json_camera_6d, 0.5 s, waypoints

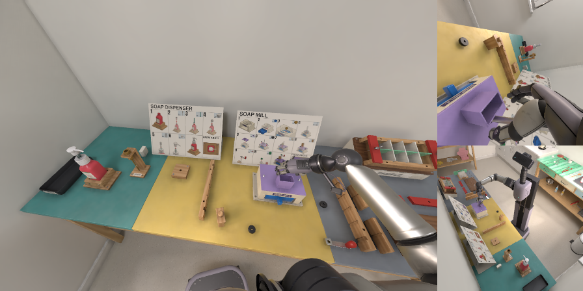R 280 112 590, 5 38 92, -99 -10 9, 63, tips 13 2 104, 20 78 106, 5 77 105, -8 34 55. Base. Head -12 46. Camera 682, 0 -70 -72
{"arm": {"position": [0.280, 0.112, 0.590], "rotation": [-0.124, 0.921, -0.370, -0.991, -0.097, 0.091], "gripper": 0.063, "thumb": [0.013, 0.002, 0.104], "index": [0.020, 0.078, 0.106], "middle": [0.005, 0.077, 0.105], "ring": [-0.008, 0.034, 0.055]}, "base": [0.000, 0.000, 0.000], "head": [-0.202, 0.800]}

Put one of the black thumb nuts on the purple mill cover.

{"arm": {"position": [0.308, 0.110, 0.530], "rotation": [-0.271, 0.864, -0.424, -0.959, -0.206, 0.195], "gripper": 0.033, "thumb": [0.014, 0.025, 0.103], "index": [0.019, 0.064, 0.106], "middle": [0.005, 0.062, 0.104], "ring": [-0.008, 0.034, 0.055]}, "base": [0.000, 0.000, 0.000], "head": [-0.193, 0.798]}
